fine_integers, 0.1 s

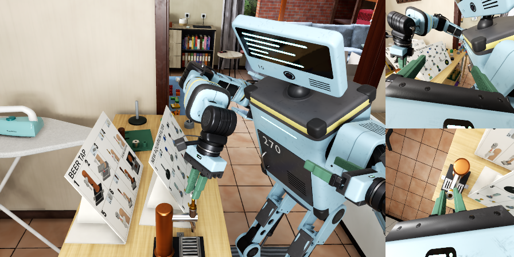R 523 91 250, 33 5 -94, 14 -99 0, 18. L 258 268 376, 3 -100 -7, -98 -1 -21, 110. Base. Camera 843 631 783, -44 -76 -48, -88 48 4
52308,9115,25030,-30647,-2194,-5286,1835,25793,26817,37584,11716,-14082,13430,11000,0,0,0

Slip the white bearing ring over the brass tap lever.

52308,9115,24330,-30647,-2198,-5283,968,25796,26816,37588,11714,-14080,13430,11000,-9,-16,0
